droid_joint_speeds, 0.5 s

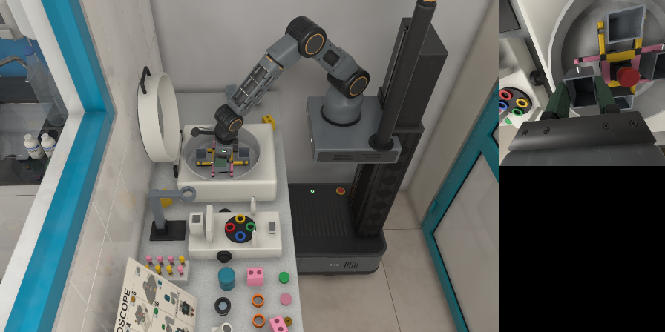R joints -30 36 97 -10 37 35, 519 241 164, 20 0 -98, 3 -100 1, 43. Torso joints 557. Base. Camera 419 1228 1228, 0 -67 -75, -100 1 0

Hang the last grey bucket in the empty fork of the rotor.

[0.00, 0.03, 0.00, -0.01, -0.04, 0.02, 0.65, 0.000, 0.000, 0.000, 0.000]
